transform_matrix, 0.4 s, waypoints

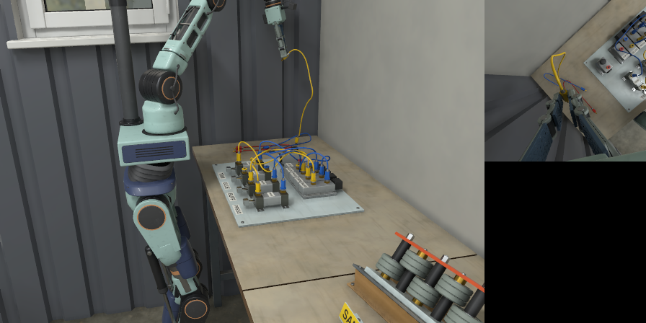R 551 337 1265, 20 -9 -98, -46 -89 -2, 13. Base. Camera -7 -1468 1454, 19 92 -33, 98 -21 -3
matrix: 0.864 -0.460 0.202 0.551 -0.452 -0.888 -0.086 0.337 0.219 -0.017 -0.976 1.265; gripper: 0.013
base: 0.000 0.000 0.000

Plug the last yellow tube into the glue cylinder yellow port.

matrix: 0.850 -0.460 0.256 0.555 -0.445 -0.888 -0.116 0.333 0.280 -0.015 -0.960 1.297; gripper: 0.000
